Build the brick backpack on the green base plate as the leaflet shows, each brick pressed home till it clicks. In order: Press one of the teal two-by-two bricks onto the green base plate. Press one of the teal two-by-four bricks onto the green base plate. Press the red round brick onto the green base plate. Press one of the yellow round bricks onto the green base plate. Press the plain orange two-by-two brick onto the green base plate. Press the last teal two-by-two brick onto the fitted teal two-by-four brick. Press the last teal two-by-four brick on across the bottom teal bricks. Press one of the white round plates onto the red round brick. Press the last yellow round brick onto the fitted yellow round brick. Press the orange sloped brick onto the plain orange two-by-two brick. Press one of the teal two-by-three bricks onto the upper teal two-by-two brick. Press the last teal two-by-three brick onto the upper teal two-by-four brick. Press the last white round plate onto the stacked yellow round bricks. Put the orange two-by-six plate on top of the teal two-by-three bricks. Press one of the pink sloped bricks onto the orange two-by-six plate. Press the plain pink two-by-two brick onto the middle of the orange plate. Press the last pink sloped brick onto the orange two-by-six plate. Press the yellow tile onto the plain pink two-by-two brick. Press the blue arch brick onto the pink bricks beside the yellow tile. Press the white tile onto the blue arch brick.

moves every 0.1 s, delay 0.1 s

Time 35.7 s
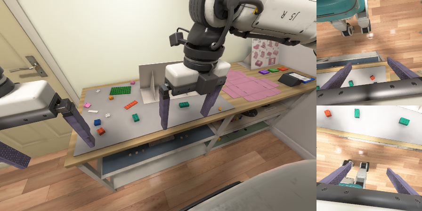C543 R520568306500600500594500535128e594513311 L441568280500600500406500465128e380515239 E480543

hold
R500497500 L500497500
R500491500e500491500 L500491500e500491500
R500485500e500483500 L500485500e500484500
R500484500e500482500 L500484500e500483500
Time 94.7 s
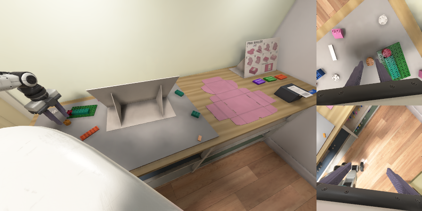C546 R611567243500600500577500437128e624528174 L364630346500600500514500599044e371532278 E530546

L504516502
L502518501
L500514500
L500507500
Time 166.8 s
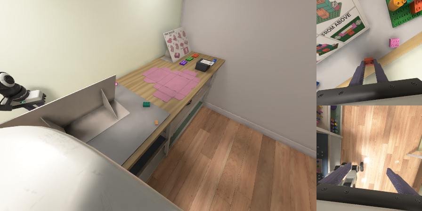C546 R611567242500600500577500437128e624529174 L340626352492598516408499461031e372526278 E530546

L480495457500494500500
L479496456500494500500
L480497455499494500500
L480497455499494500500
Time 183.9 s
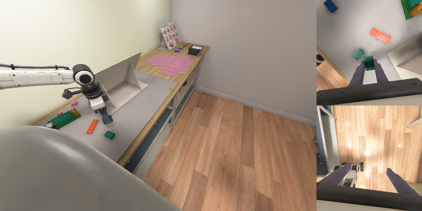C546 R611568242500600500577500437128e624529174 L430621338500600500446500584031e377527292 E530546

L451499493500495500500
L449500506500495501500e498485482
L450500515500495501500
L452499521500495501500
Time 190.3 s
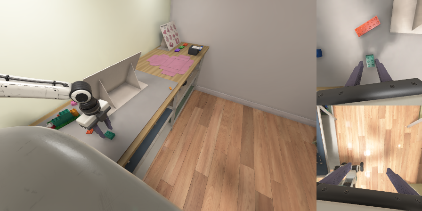C546 R611568242500600500577500437128e624529174 L433630326499600500540500592044e377527291 E530546

hold
hold
L500509501
L501517502
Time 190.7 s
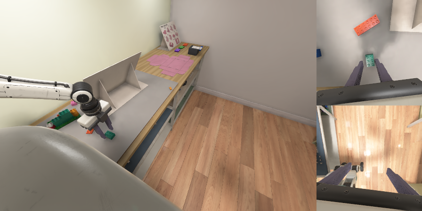C546 R611568242500600500577500437128e624529174 L434630326500600500540500592044e377528292 E530546

L501517502
L500513501
L500508500
hold
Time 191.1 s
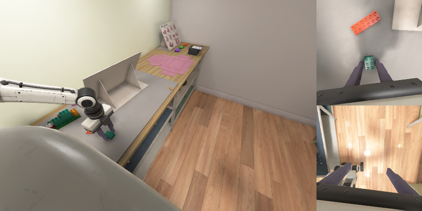C546 R611568242500600500577500437128e624529174 L434637326500600499540501592044e378532294 E530546

hold
L500499500500500500460
L500499500500500500460
L500500500500500500460
hold
L500500500500500500466
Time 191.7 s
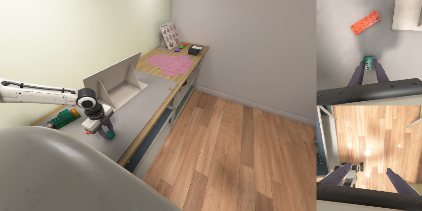C546 R611568242500600500577500437128e624529174 L434637326500600500540500592031e378532294 E530546

hold
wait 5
L499489500
L497477501500499500500
L488469503500494500500
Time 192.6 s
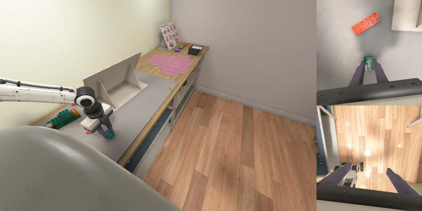C546 R611568242500600500577500437128e624529174 L434634326500600500540500592031e378531294 E530546

L476467506500489500500e493472476
L462476510500483500500e494473474
L452488512500479500500
L448494513500477500500
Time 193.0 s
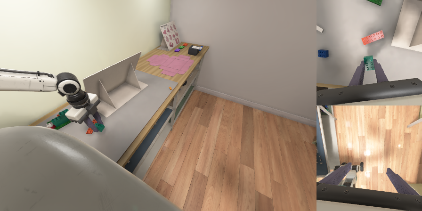C546 R611568242500600500577500437128e624529174 L421623330500600500521500598031e375520285 E530546

L448495514500476500500
L448494514500477500500
L447494514500477501500
L447494513500477501500
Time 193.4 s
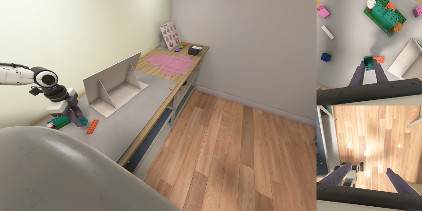C546 R611568242500600500577500437128e624529174 L398620336501600500485500599031e375512277 E530546

L448494513501477501500
L448494514501477501500
L448495513500477500500
L450496513500477500500
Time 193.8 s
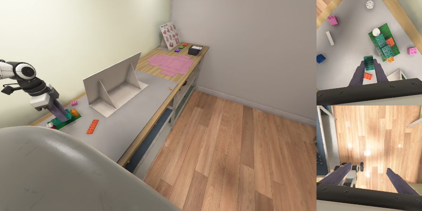C546 R611568242500600500577500437128e624529174 L375617342500600500451500587031e374512276 E530546

L453497512500479501500
L465501509500484501500
L478506506500490501500
L489506503
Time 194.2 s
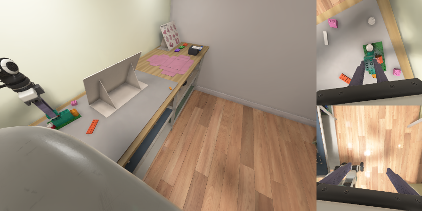C546 R611568242500600500577500437128e624529174 L357617346501600500429501570031e374517280 E530546

L496503501500499501500
hold
hold
hold
hold
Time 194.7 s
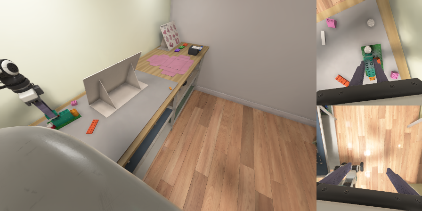C546 R611568242500600500577500437128e624529174 L355619347500600500427500568031e374519281 E530546

L499507500500499500500
L499514499
L501515500500499500500
L501511501
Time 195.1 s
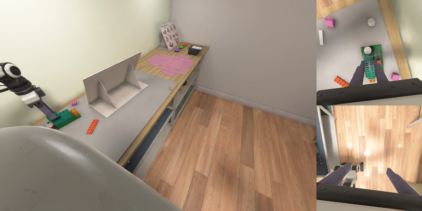C546 R611568242500600500577500437128e624529174 L355622346500600500426500568031e374520282 E530546

L500507500
L500505500
L500504500
L500503500
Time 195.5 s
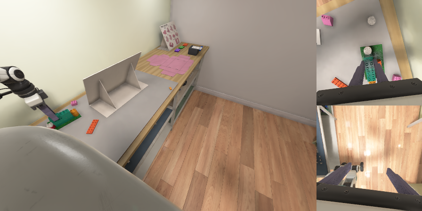C546 R611568242500600500577500437128e624529174 L355625347500600500426500567031e374522283 E530546

L500505500
L500509500
L500513500
L500516500
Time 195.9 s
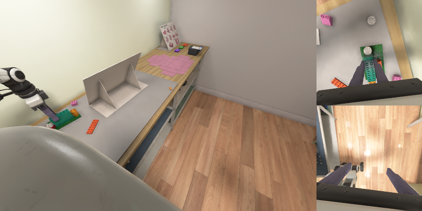C546 R611568242500600500577500437128e623529174 L355626347500600500426499567031e374522284 E530546

L500514500
hold
L500510500
L500505500
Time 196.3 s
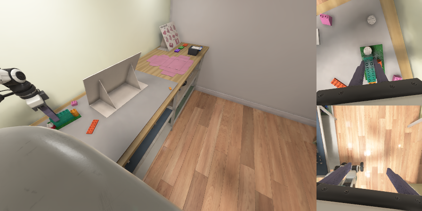C546 R611568242500600500577500437128e623529175 L355627347500600500426500567031e374523285 E530546

L500503500
L500501500
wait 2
L500501500500500500513
L500500500
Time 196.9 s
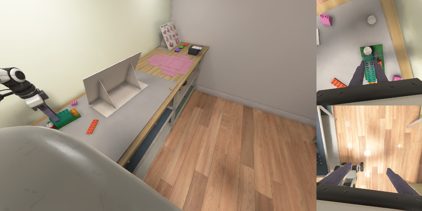C546 R611568242500600500577500437128e624529174 L355626347500600500426500567031e374522284 E530546

hold
hold
hold
hold
L500495500
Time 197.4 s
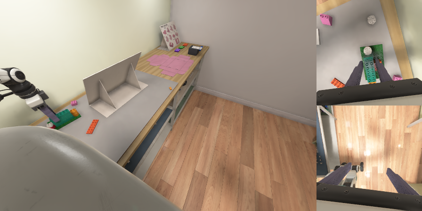C546 R611568242500600500577500437128e624529174 L355627347500600500426500567044e374522284 E530546

L500485500
L497479497500494500500
L491478493500485500500
L485483490500478500500
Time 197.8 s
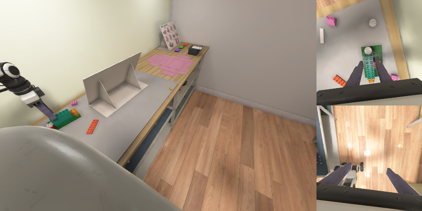C546 R611568242500600500577500437128e624529174 L354620346500600500422500562044e374519282 E530546

L482494488500473500500
L482503486500472500500
L482507487500472500500
L482507487500471500500
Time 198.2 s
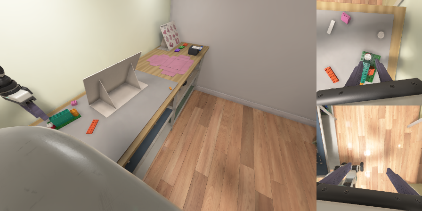C546 R611568242500600500577500437128e624529174 L347618340500600500404499526044e374516279 E530546

L482508487500471500500
L481507487500472500500
L482507487500472500500
L482507487500472500500
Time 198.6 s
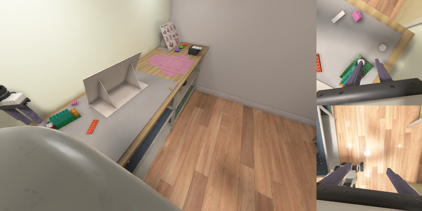C546 R611568242500600500577500437128e624529174 L338621335500600500402500482044e374517279 E530546

L482507487500472500500
L482508487500472500500
L482508487500472500500
L482508488500473500500
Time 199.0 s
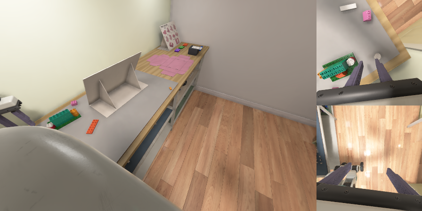C546 R611568242500600500577500437128e624529174 L330624329500600500418500442044e373519279 E530546

L483509488500474500500e498511499
L486510489500478500500e496514497
L490511493500484500500e498512499
L494509496500491501500
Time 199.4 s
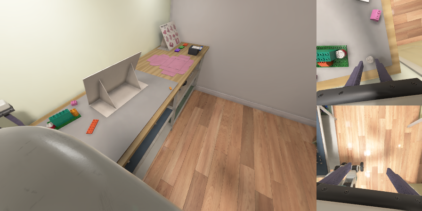C546 R611568242500600500577500437128e624529174 L324628324500600500444500417044e372524279 E530546

L497505498500496501500
hold
L500500500
hold
hold
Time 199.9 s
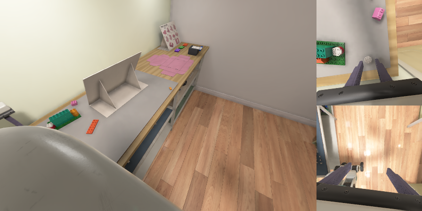C546 R611568242500600500577500437128e624529174 L323630323500600500450500414044e372526280 E530546

L501507501
L503514503e499511502
L502517503
L501516501
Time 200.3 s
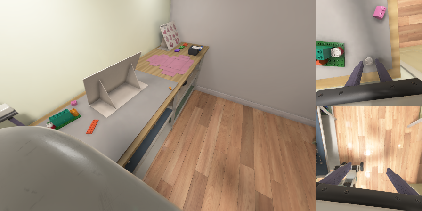C546 R611568242500600500577500437128e624529174 L323634324500600500450500414044e372528280 E530546

L500512500
L500507500
L500503500
hold
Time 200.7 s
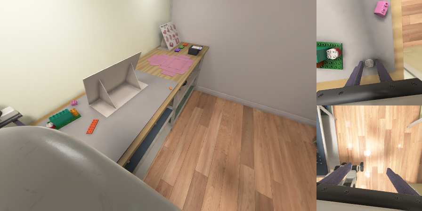C546 R611567242500600500577500437128e624529174 L324639324500600500449500414044e372531282 E530546

hold
L500500500500500500460
L500500500500500500460
L500500500500500500460
hold
L500500500500500500460
hold
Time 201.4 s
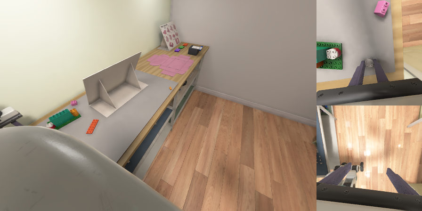C546 R611567242500600500577500437128e624529174 L323639324500600500449500414031e372531283 E530546

hold
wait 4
L500489500
L500476500
L503462501500503500500
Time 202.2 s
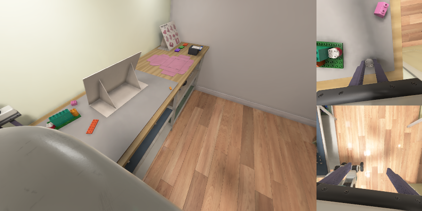C546 R611567242500600500577500437128e624529174 L323635324499600500449500414031e372530282 E530546

L506456505500507499500
L515465512500516499500
L524480520500526500500
L529491524499531500500
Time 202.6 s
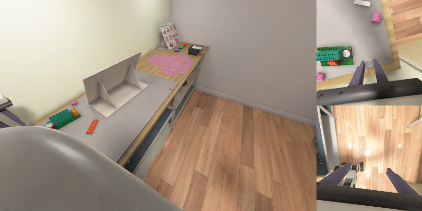C546 R611567242500600500577500437128e624529174 L328620328499600500435500424031e372521276 E530546

L529497524499531499500
L529500524500531499500
L528500523501531500500
L528499523501530500500
